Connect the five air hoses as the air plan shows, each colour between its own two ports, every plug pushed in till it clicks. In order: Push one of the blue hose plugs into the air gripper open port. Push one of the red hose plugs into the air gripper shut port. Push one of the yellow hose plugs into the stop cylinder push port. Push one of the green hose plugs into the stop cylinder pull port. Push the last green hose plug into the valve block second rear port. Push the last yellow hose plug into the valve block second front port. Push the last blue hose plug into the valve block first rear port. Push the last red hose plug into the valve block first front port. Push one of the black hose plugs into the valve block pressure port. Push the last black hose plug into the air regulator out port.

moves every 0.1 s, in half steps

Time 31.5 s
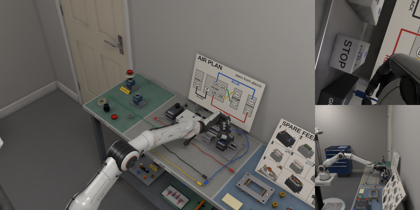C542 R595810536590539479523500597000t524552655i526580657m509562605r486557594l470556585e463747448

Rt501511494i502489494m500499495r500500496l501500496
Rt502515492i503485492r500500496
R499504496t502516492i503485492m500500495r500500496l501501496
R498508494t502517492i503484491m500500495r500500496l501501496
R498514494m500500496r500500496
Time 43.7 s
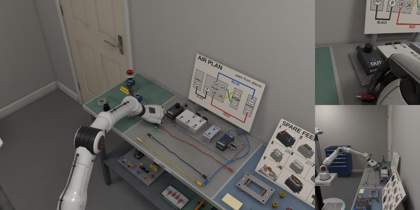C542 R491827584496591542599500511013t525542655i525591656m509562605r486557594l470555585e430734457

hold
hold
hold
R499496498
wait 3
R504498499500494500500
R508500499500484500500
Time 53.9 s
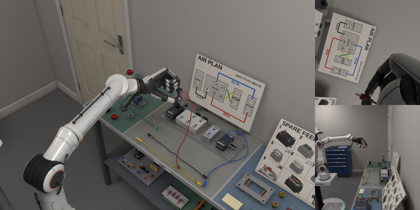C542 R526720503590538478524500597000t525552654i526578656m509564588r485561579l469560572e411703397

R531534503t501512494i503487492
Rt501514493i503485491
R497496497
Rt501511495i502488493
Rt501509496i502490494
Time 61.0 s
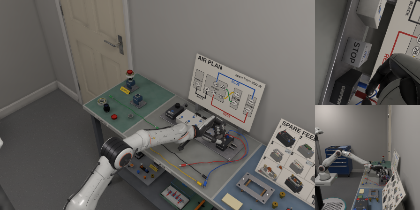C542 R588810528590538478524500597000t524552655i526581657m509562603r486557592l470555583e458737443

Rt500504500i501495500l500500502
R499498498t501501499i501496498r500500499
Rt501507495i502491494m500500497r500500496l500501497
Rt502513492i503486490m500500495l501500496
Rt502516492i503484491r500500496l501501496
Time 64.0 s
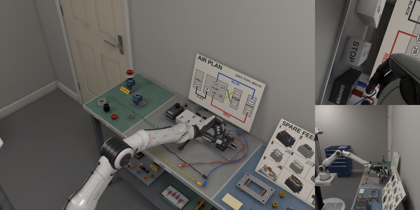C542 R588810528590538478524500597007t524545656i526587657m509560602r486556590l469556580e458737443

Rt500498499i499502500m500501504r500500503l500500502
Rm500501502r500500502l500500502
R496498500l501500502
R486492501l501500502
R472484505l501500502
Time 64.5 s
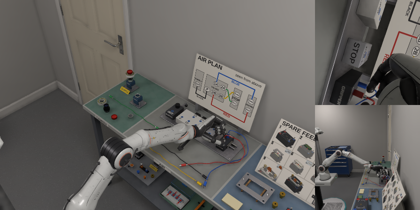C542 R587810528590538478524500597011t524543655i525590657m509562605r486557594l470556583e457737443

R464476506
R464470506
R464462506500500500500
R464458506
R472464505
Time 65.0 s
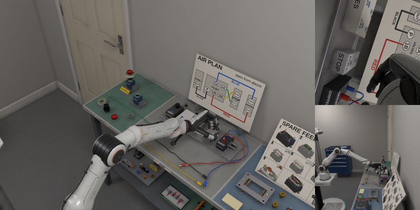C542 R577802531590538478523500597011t524543655i525590657m509562605r486557594l470556584e451730441

R481472501
R491488499
hold
R499498498
hold
hold
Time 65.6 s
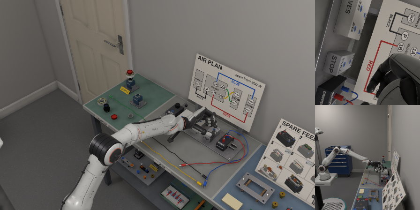C542 R574798531590538478524500597011t524543655i525590657m509562605r486557594l470556584e449728440

hold
B500505500
B500516500
B499531500
B499544500
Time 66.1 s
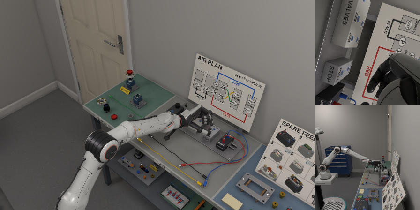C542 R568798537590538478524500597011t524543655i525590657m509562605r486557594l470556584e444728445

B499553500
B499555500
B499553500
B499546500
B499536501
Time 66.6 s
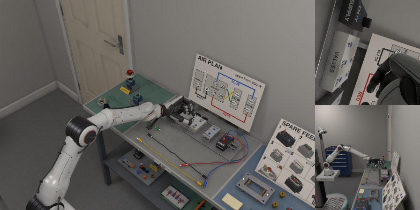C542 R546798556590538478524500597011t524543655i525590657m509562605r486557594l470556584e422728463

B499522501
hold
hold
hold
hold
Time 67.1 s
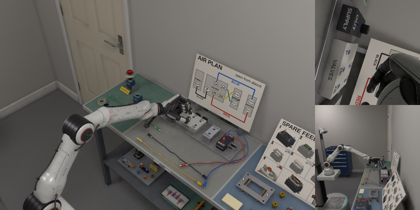C542 R544798558590538478524500597011t524543655i525590657m509562605r486557594l470556584e418728467

hold
hold
hold
R492502486500504506500t500499500i500501500
R486506471501508513500
R480508456503512518500
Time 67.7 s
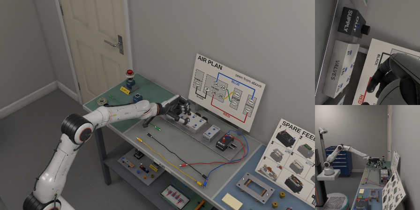C542 R542799555588542476526501596012t524543655i525591657m509562605r486557594l470556584e417727466

R475512443503518525500
R471516438503520529500
R467518438504520533500
R459518441507520534500
R452518444507518534500
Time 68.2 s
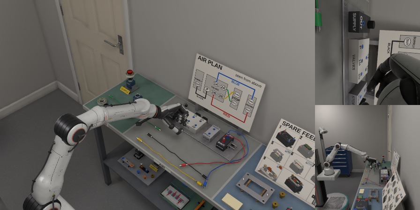C542 R532805539569564466541505591013t524542655i525591657m509562605r486557594l470556584e413720459

R447518452507516534500
R444518458508516536500
R440518463510516535500
R435518468510514537500
R434514475512512536500
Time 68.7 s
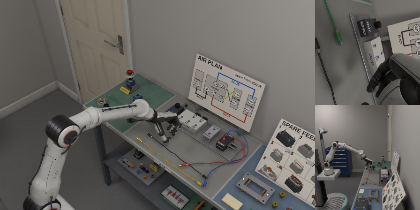C542 R515812529542584465550511586013t524542655i525591657m509562605r486557594l470556584e408715451

R432512482516512535500
R431512489518512534500
R432512492518510534500
R435508498520510533500
R434506502523510532500
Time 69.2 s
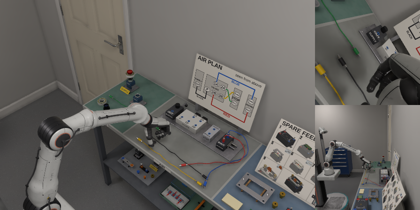C542 R495816527512597478554512583013t524542655i525591657m509562605r486557594l470556584e404711445

R438502507524510529500
R442500512526510526500
R448496514527510526500
R452494515529510525500
R459490516530512522500
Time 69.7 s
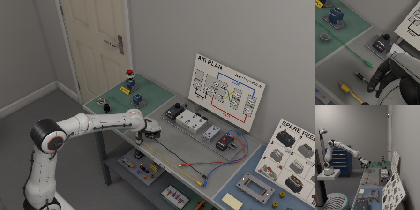C542 R479816532489599502559505581013t524542655i525591657m509562605r486557594l470556584e400708439

R466488518532514520500
R471488518533514517500
R475494519532512515500
R482518514527510513500
R490544508519508510500
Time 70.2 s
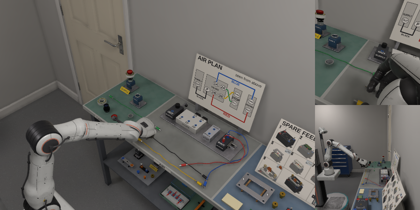C542 R471815539477592531568493573013t524542655i525591657m509562605r486557594l470556584e398707436

R494552502
R497542499
R499522498
R499506498500502500500
hold
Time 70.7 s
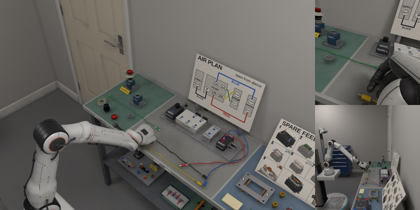C542 R470824540475590535569492572013t524542655i525591657m509562605r486557594l470556584e402709439

hold
hold
hold
R497500499
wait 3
R500500500
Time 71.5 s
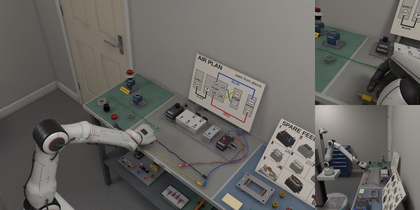C542 R470824540475590535570492571013t524542655i525591657m509562605r486557594l470556584e402709439

R503504501
R505506502503502501500
R505506502
R504508500500502500500
R505508502500502500500
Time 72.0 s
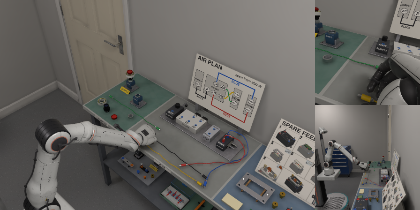C542 R471826541475590536570492570013t524542655i525591657m509562605r486557594l470556584e404710441

R503506503
R503506503
R503506503
R503508503
R503508503
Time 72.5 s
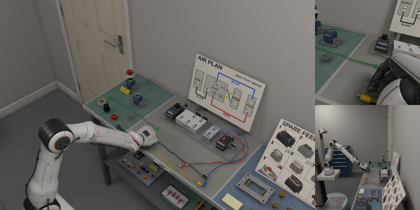C542 R472829542475590536571491570013t524542655i525591657m509562605r486557594l470556584e406711443

R503508503
R503506503
R503506501
R503508501
R499498498
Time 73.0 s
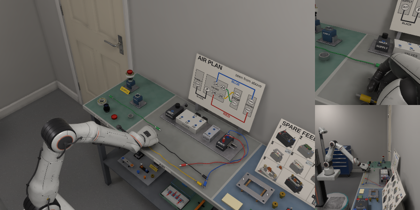C542 R473831543475590536571491570013t525542654i525591657m509562605r486557594l470556584e408712444

Rt499500500
hold
hold
hold
hold
R499500496t500502501i500497500
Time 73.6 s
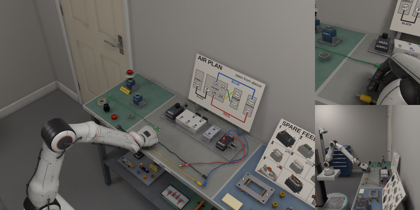C542 R473831543475590536571491570012t525543654i525591657m509562605r486557594l470556584e407712444

R499502496t500505500i500495500
R499502498i500495500
Ri500495500
Rt499502501i501494500
Ri501494500
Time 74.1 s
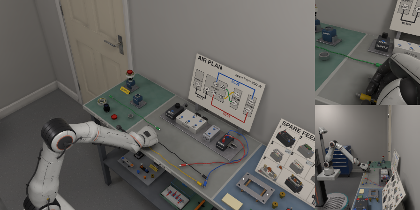C542 R473831543475590536571491570003t525548654i526583657m509562605r486557594l470556584e407712444

Rt499503500i501494499
Rt499504500i500494500
Rt499504500i500495500
Rt500500499i500499499
Rt500503498i501496497m500500497r500501497l500500498
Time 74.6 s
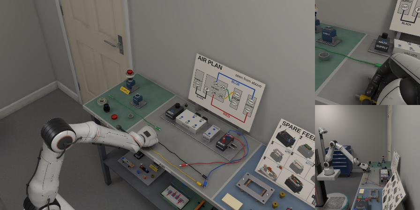C542 R473831543475590536571491570000t525550654i526578657m509562605r486557594l470556584e407712444

Rt500505497i501494496m500499495r500500496l500500496
Rt500506497m500500495r500500496l501501496
Rt500504499i501496498m500500495r500500496l501501496
Rm500500495r500500496l500501497
Rm500500496r500501497l500501497
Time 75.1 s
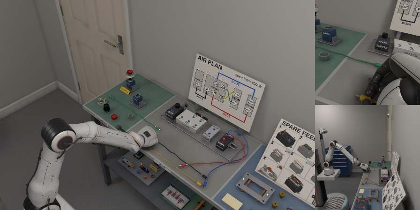C542 R473831543475590536571491570000t525550654i527577656m509562597r486557587l470557578e408712444

Ri500497499r499502498l500500499
hold
hold
Rt500503499m500500501
hold
R499498498r500500501
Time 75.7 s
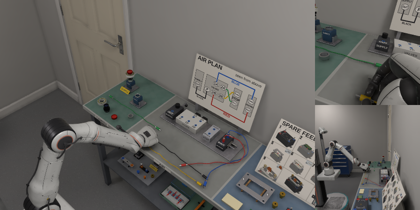C542 R473831543475590536571491570000t525550654i526578657m509562596r486559585l469557577e407712444

R497482499m500500501l501500501
R497460499499500498500m500500502
R496432501496496491500t501504499i501495498m500501501
R491416506490494485500t501505499m500501499r500500499l500500499
R488410509486492480500t501506498i501494497m500501498r500501498l500500498
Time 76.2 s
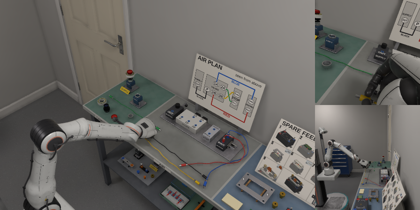C542 R472814544484594529567489573000t525551655i526577657m510563596r486559585l469557577e397707437

R489412511485490478500t500507497i501494497m500500498
R488416509485490478500i501493497r500501498
R487418510484490476500t501508497i502492496
R483422511483488474500t501509497m500500499
R479422513483488472500t501510496i502491495l501501499
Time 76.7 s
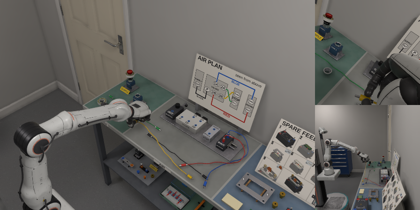C542 R469794546502599516558486580000t525551655i527577657m510562594r486560584l469557576e389705433

R478424511482488471500m500501498r500500499
R480426508479486469500
R482430503479486469500t501511495i501489494m500500498r500501498l500500499
R497432488480488471500
R515432473482488471500t501512494m500500498r499501498l500501498
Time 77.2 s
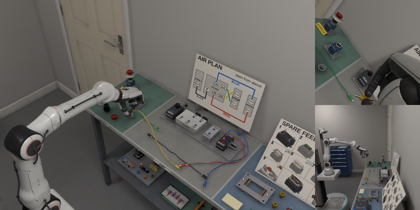C542 R468775545528596500545487589000t525551655i526577657m510563592r486560582l469558574e384704428

R534432456482488471500t502513494i503488493r499501498
R546436443481488473500m499501498
R556440435481490475500
R561448433485490478500
R563452432486492480500
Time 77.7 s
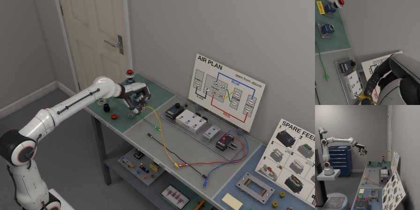C542 R483758529551586490532492594000t525551655i528577657m509564590r485561581l469559573e380703422

R563450430486492480500
R563446430487492479500
R561442433487492479500
R557436438488494481500
R548428447490496485500
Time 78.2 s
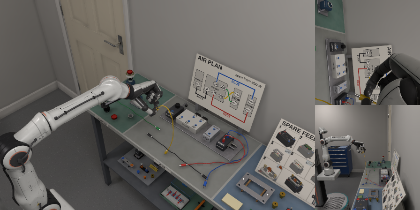C542 R500742511566573485525498597000t525551655i528577657m509564590r485561581l469559573e377703419

R531418464494498490500
R516414485496500495500
R517428504
R529450514
R538476519499500498500
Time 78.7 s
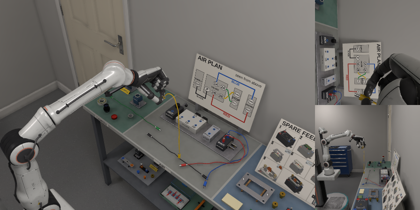C542 R507724509568571483524500597000t525551655i528577657m509564590r485561581l469559573e382704423

R538492519
R537498518
R535498518
R535500518
R534500516
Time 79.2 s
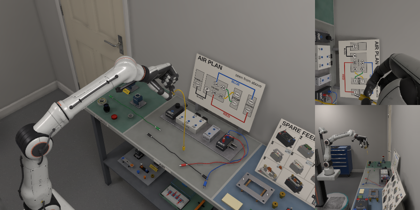C542 R517723515568571483524500597000t525551655i528577657m509564590r485561581l469559573e391705430

R534498516
R535500518
R535518518
R534540516
R521558509
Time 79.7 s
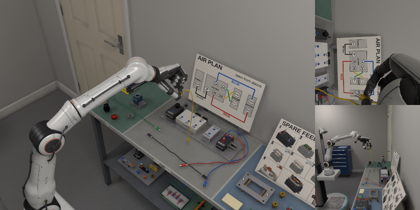C542 R527730520568571483524500597000t525551655i528577657m509564590r485561581l469559573e400708437

R507566502
R504568499
R510570503500500494500t502511494i500489494m500500499r500501498l500500499
R527574513498500490500t502510495i499491495
R541580522496498484500t502509496i500492496
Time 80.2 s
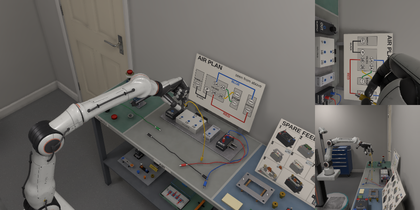C542 R532749522572567482524500597000t525551655i526577657m509564589r486562579l468559572e400708437

R557582529496498480500t503510495i502491495
R563578535496500478500t503511494i502490494
R567574540496500478500t502512494i502489494
R570568547496498480500t502513493
R570564552497498482500
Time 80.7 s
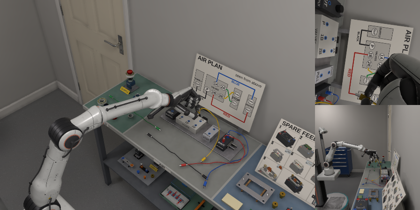C542 R552770533582553479525501597000t526551655i526577657m509564589r486562579l468559572e412715448

R573560553497498482500i502488494
R573556555499498481500
R574556557499498481500
R572562557498498484500
R568566553499498486500
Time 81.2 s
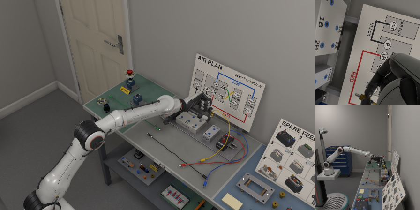C542 R571787547588542477525501597000t526551655i526577657m509564589r486562579l468559572e429734463

R552570538499496487500
R530572522
R515560511502498493500
R506544504
R501520502
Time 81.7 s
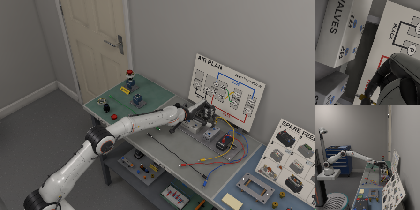C542 R577804552590538478524500597000t526551655i526577657m509564589r486562579l468559572e437747469

Rt502512494i502490494
Rt501508496i501493496
Rt501506497i501495497
hold
hold
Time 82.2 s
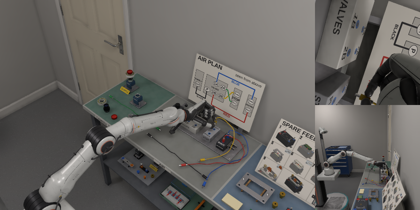C542 R578805552590537478524500597000t526551655i526577657m509564589r486562579l468559572e437748470

hold
R497512497
R496524495
R499526496t501507496i501494497
R499518498t501507497
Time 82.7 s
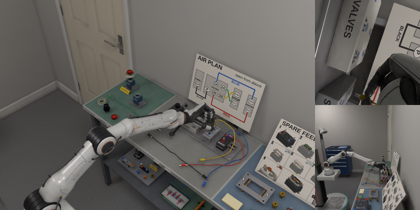C542 R577809552590537478524500597000t526551655i526577657m509564589r486562579l468559572e437749470

R499512498
R497508497
R499506496
R499504498
R499506498
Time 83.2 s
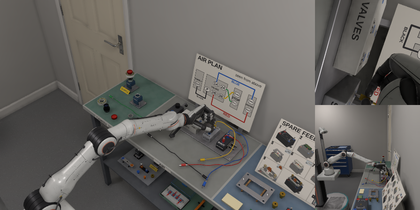C542 R578812552590537478524500597000t526551655i526577657m509564589r486562579l468559572e438750470

R497502499
R497502499
R497500499
R497500499
R496502500
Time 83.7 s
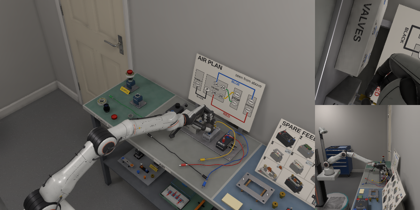C542 R577812552590537478524500597000t525551655i526577657m509564589r486562579l468559572e438750471

R496504500
R497506499t501508496i501493497
R499508496t501509495i501492496
Rt502510495i502491496
R499506498t502511494i502490494
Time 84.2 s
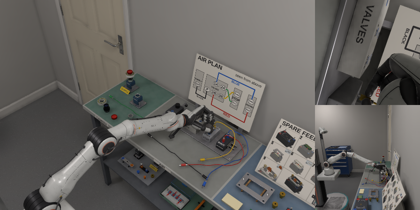C542 R577813552590537478524499597000t525551655i526577657m509564589r486562579l468559572e438751471

Rt502513494i502488494
Ri502488493
hold
Rt502510495i502491495
R499500496t501503499i501497499
R499498496t500499500i500501500
Rt500498500
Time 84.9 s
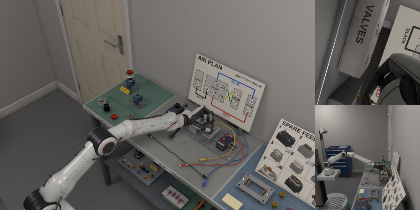C542 R577814552590537478524500597000t525551655i526578658m509564589r486562579l468559572e438751471

R499498498t500498500i500502500
Rt500497500i500503500
R499494498t500495500i499507500m500499503r500499502l500499502
R505484496t500497500m500499508
R512476493t499500499i499504499m500497510r500497508l501497507
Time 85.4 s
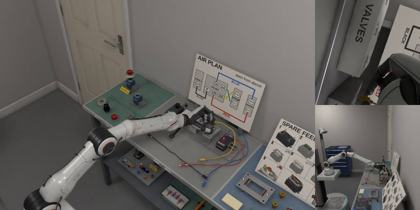C542 R578813552590537478524500597007t525546655i525585657m509563592r486561581l468558574e438751471

R508482493m500499510r500498505l501499504
R500494496t500501500m500500507r500498509l502498507
Rm500502505r500499507l501499506
Rt500503500i500497500m500501504r500499506l501499506
R499498498t500505500i501495500
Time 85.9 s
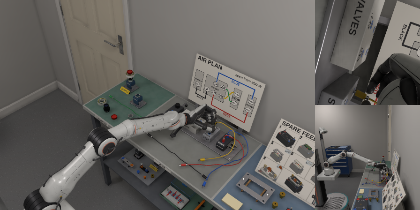C542 R579810551590537478524500597005t524548655i525586657m509562604r486557593l469555584e438750470

Ri501495500
Rt500503500i501495500
Rt500503500i500495500
Rt500503500i500495500
Rt500501499i500497498l500500499
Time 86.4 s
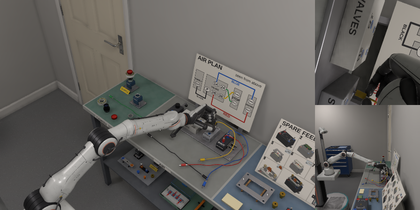C542 R579810551590537478524500597000t524552655i526580658m509562605r486557593l470555585e439751470

Rt501507495i502492494m500500496r500500497l501501497
Rt502513492i503486491m500499495r500500496l501501496
Rt502515492i503485491m500500495r500500496l501501496
Rt502517492i503483491m500500495r500500496l501501496
R499502496m500500496r500500496l501501497
